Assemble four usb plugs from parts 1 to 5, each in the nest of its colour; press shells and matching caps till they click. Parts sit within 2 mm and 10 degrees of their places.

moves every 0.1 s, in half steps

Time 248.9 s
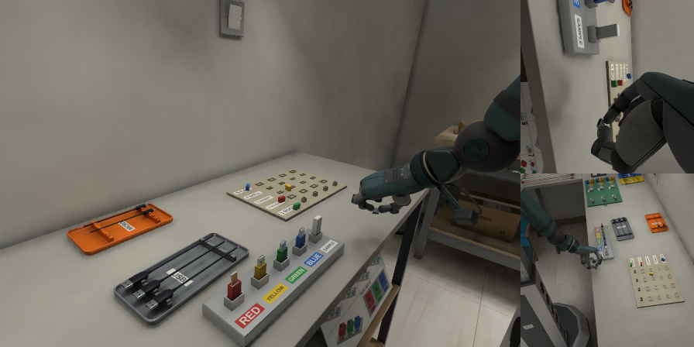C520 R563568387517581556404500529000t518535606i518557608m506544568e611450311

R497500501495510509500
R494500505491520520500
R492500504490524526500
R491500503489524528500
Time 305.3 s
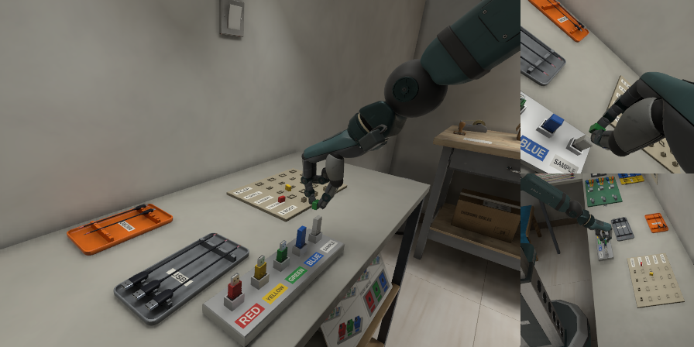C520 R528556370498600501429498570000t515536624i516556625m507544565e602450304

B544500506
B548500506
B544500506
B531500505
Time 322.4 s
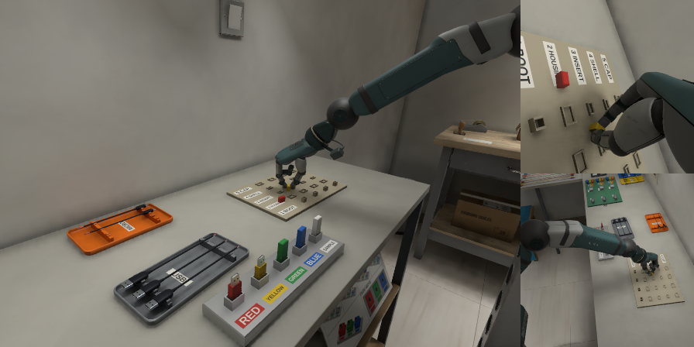C520 R523576437503598521401500515000t516536624i516556625m506544568e620479393

R500498500
hold
R500494500
R501486498
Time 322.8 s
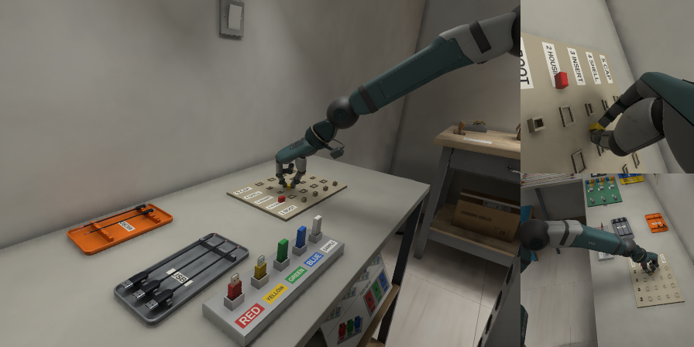C520 R523575437503598521401500515000t516536624i516556625m506544566e620479393

R501466498
R504446501
R520426509500502500500
R541420515500506500500
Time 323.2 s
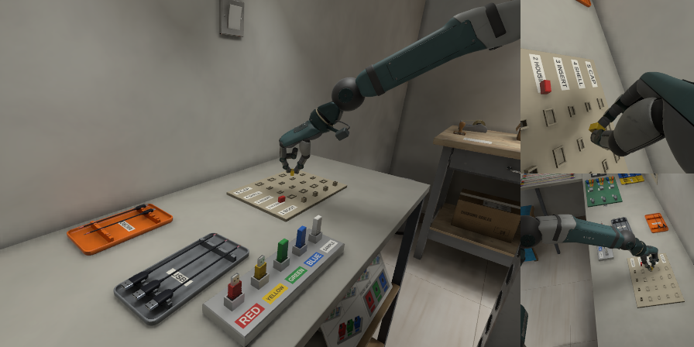C520 R526562438503598522401500517000t516536624i516556625m506544566e624474391

R568440524500510500500
R588470534500512500500
R599490540500514500500
R602498541500516500500
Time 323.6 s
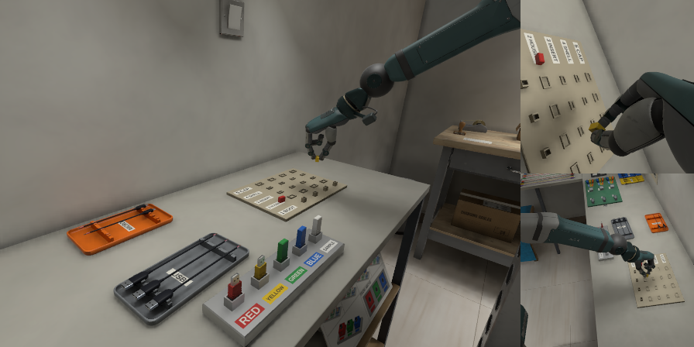C520 R545556444504598521403499526000t516536624i516556625m506544566e637463390

R604500541500518500500
R604500541500518500500
R604500541501518498500
R604500541501518498500
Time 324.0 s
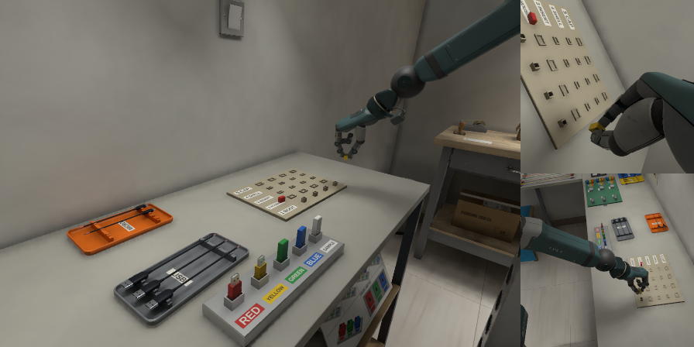C520 R564556451506598521407498537000t516536624i516556625m506544566e649457389

R604500541500520500500
R604500541500520500500
R604500543501520498500
R604500543501522498500
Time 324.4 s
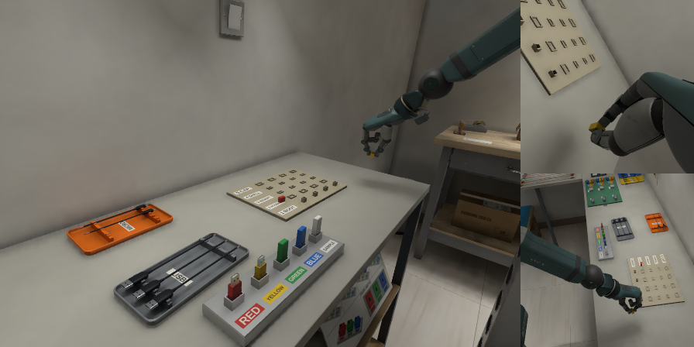C520 R589556461509598519415498552000t516536624i516556625m506544566e659453387

R602500541500522500500
R601500540500522500500
R587500536500520500500
R566500529500516500500
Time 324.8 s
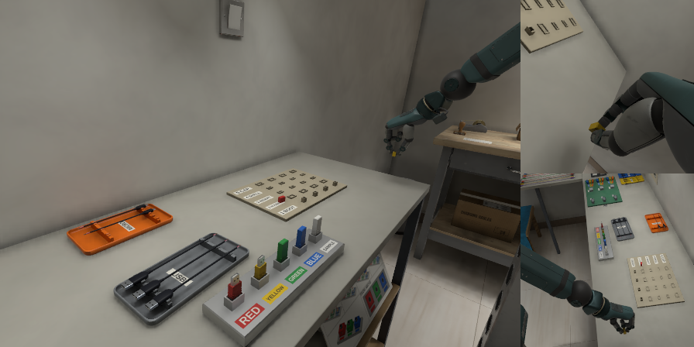C520 R608556467511598518424497565000t516536624i516556625m506544566e666451385

R539500516t501505498i501496499m500500499
R517498507501502498500
hold
R501500503
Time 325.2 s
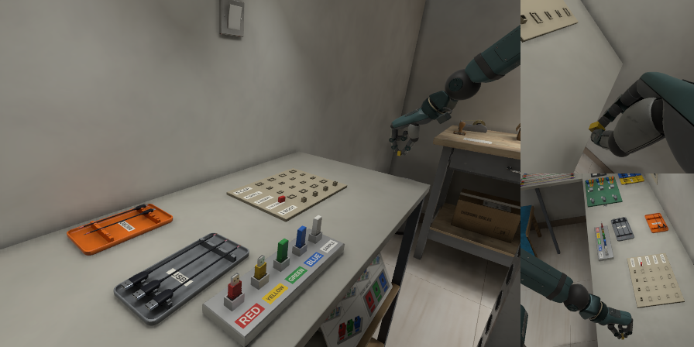C520 R611556469512598518425498566000t516537623i517557625m506544565e667451385

hold
hold
B502500500
B506500500
